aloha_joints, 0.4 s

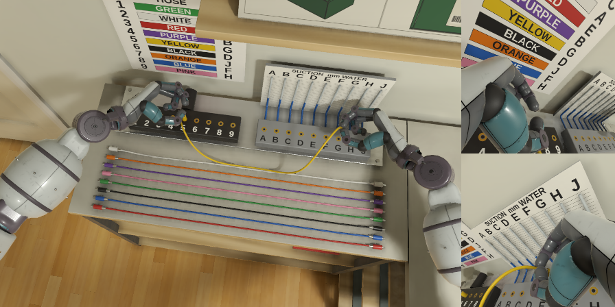R joints 106 51 -70 75 132 -35 16, 944 -220 131, -1 92 -40, 100 1 0, 0, tips 24 48 134, 28 68 136, 8 54 88. L joints 111 53 -79 80 132 -29 20, 934 195 131, 1 -91 -41, -100 -1 1, 3, tips 24 -42 133, 26 -75 135, 8 -54 93. Torso joints 291. Base. Camera 478 -9 1094, 34 6 -94, 16 -99 -1
[1.937, 0.920, -1.372, 1.399, 2.304, -0.501, 0.357, 0.02, 0.024, -0.042, 0.133, 0.026, -0.075, 0.135, 0.008, -0.054, 0.093, 1.848, 0.896, -1.221, 1.315, 2.299, -0.610, 0.282, 0.00, 0.024, 0.048, 0.134, 0.028, 0.068, 0.136, 0.008, 0.054, 0.088, 0.291, 0.000, 0.000, 0.000]

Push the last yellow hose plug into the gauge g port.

[1.936, 0.920, -1.371, 1.399, 2.304, -0.502, 0.356, 0.02, 0.025, -0.041, 0.133, 0.027, -0.076, 0.135, 0.008, -0.055, 0.093, 1.843, 0.894, -1.221, 1.315, 2.295, -0.608, 0.280, 0.00, 0.025, 0.053, 0.131, 0.028, 0.063, 0.133, 0.008, 0.054, 0.088, 0.291, 0.000, 0.000, 0.000]
